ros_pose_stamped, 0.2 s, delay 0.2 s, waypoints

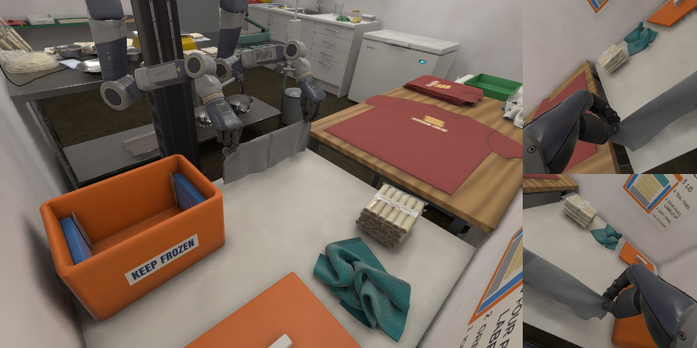R 404 -45 172, 3 0 -100, 100 -2 3, 2, tips 12 33 126, 20 49 125, 6 50 127, -10 43 56, -22 42 50. L 409 294 171, 3 0 -100, -100 1 -3, 0, tips 18 -36 125, 27 -49 125, 6 -48 125, -10 -43 56, -22 -42 51. Base. Camera 948 -420 597, -58 53 -62, 65 76 5
right_pose: {position: {x: 0.4044, y: -0.0447, z: 0.1725}, orientation: {x: 0.713, y: 0.701, z: 0.010, w: 0.008}}
right_gripper: {position: 0.0019}
right_thumb: {thumb_x: 0.0121, thumb_y: 0.0327, thumb_z: 0.1257}
right_index: {index_x: 0.0195, index_y: 0.0487, index_z: 0.1249}
right_middle: {middle_x: 0.0055, middle_y: 0.0505, middle_z: 0.1266}
right_ring: {ring_x: -0.0101, ring_y: 0.0431, ring_z: 0.0558}
right_little: {little_x: -0.0220, little_y: 0.0418, little_z: 0.0505}
left_pose: {position: {x: 0.4088, y: 0.2941, z: 0.1706}, orientation: {x: -0.702, y: 0.712, z: -0.008, w: 0.011}}
left_gripper: {position: 0.0000}
left_thumb: {thumb_x: 0.0175, thumb_y: -0.0363, thumb_z: 0.1247}
left_index: {index_x: 0.0272, index_y: -0.0491, index_z: 0.1249}
left_middle: {middle_x: 0.0060, middle_y: -0.0479, middle_z: 0.1255}
left_ring: {ring_x: -0.0101, ring_y: -0.0434, ring_z: 0.0556}
left_little: {little_x: -0.0220, little_y: -0.0421, little_z: 0.0506}
base: {forward: 0.0000, left: 0.0000, turn_left: 0.000}

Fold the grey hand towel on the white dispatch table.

right_pose: {position: {x: 0.3985, y: -0.0444, z: 0.1748}, orientation: {x: 0.717, y: 0.697, z: 0.009, w: 0.007}}
right_gripper: {position: 0.0000}
right_thumb: {thumb_x: 0.0188, thumb_y: 0.0703, thumb_z: 0.1097}
right_index: {index_x: 0.0191, index_y: 0.0360, index_z: 0.1186}
right_middle: {middle_x: 0.0044, middle_y: 0.0345, middle_z: 0.1165}
right_ring: {ring_x: -0.0097, ring_y: 0.0418, ring_z: 0.0562}
right_little: {little_x: -0.0215, little_y: 0.0418, little_z: 0.0504}
left_pose: {position: {x: 0.4022, y: 0.2955, z: 0.1733}, orientation: {x: -0.703, y: 0.711, z: -0.008, w: 0.008}}
left_thumb: {thumb_x: 0.0187, thumb_y: -0.0681, thumb_z: 0.1104}
left_index: {index_x: 0.0199, index_y: -0.0364, index_z: 0.1189}
left_middle: {middle_x: 0.0044, middle_y: -0.0333, middle_z: 0.1167}
left_ring: {ring_x: -0.0102, ring_y: -0.0437, ring_z: 0.0555}
left_little: {little_x: -0.0211, little_y: -0.0404, little_z: 0.0518}
base: {forward: -0.0002, left: -0.0001, turn_left: 0.000}
